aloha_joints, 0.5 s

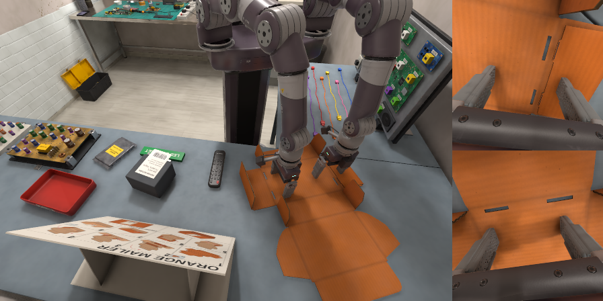R joints -17 70 18 72 0 20 -73, 475 -59 15, 0 0 -100, -100 -1 0, 94. L joints -7 69 16 78 11 17 -4, 477 126 21, 0 -6 -100, 0 100 -6, 94. Torso joints 792. Base. Camera 837 -334 659, -65 14 -75, 23 97 -2
[-0.119, 1.196, 0.286, 1.363, 0.199, 0.298, -0.074, 1.00, -0.304, 1.226, 0.311, 1.251, -0.005, 0.355, -1.277, 1.00, 0.792, 0.000, 0.000, 0.000]

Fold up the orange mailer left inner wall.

[-0.088, 1.037, 0.286, 1.490, 0.075, 0.335, 0.015, 1.00, -0.307, 1.118, 0.333, 1.340, -0.011, 0.340, -1.261, 1.00, 0.792, 0.000, 0.000, 0.000]
